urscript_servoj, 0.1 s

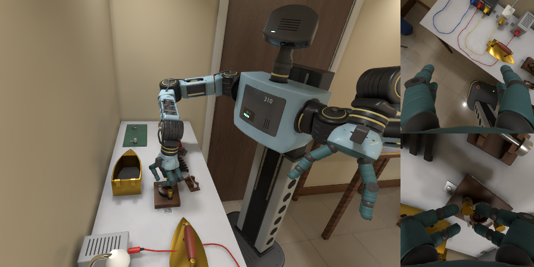R joints 79 31 -93 102 72 -79 -34, 465 -68 40, 12 4 -99, -28 96 0, 23, tips 19 -20 109, 19 19 109, -19 19 109, -19 -19 109. L joints 70 121 -33 140 -69 86 -46, 316 376 317, 42 8 -90, 27 -96 4, 112, tips 19 66 131, 19 -66 131, -19 -66 131, -19 66 131. Torso joints 664. Base. Camera 720 496 583, -51 -73 -46, -84 53 10
servoj([1.3737, 0.5423, -1.6298, 1.7739, 1.2614, -1.3741, -0.5866]) # right
rq_move(203) # right
set_thumb([0.019, -0.020, 0.109]) # right
set_index([0.019, 0.019, 0.109]) # right
set_middle([-0.019, 0.019, 0.109]) # right
set_ring([-0.019, -0.019, 0.109]) # right
servoj([1.2232, 2.1089, -0.5786, 2.4416, -1.1975, 1.4981, -0.8065]) # left
rq_move(0) # left
set_thumb([0.019, 0.066, 0.131]) # left
set_index([0.019, -0.066, 0.131]) # left
set_middle([-0.019, -0.066, 0.131]) # left
set_ring([-0.019, 0.066, 0.131]) # left
set_torso([0.664])
set_base([0.000, 0.000, 0.0000])

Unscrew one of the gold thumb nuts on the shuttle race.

servoj([1.3380, 0.5260, -1.5875, 1.7650, 1.2126, -1.4830, 0.0559]) # right
